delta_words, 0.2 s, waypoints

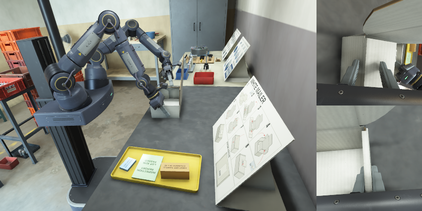R 5 512 891, 51 86 -8, -17 2 -98, 9. L 47 440 1116, 14 66 -74, -13 -73 -67, 41. Base. Camera 541, -4 46 89, 100 9 0

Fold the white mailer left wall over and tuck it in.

R right 3 down 8 away 1 tipnear 1 tipright 1 close 1 L left 3 down 13 near 4 tipaway 9 ccw 4 tipright 5 close 1 B500500500
